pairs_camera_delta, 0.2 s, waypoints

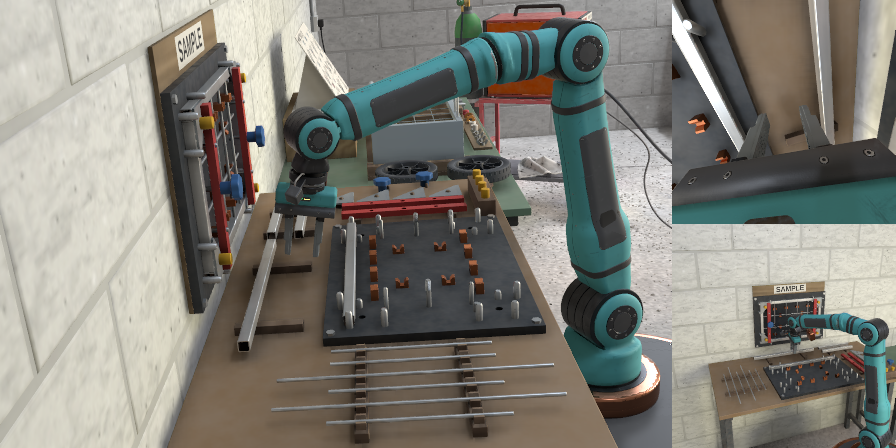R -64 46 1568, -9 93 35, -100 -9 -1, 42. Camera 663, -8 -94 -34

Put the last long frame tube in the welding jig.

position x=-54 y=+15 z=-19 rotation rx=+0.3 ry=-2.3 rz=+6.2
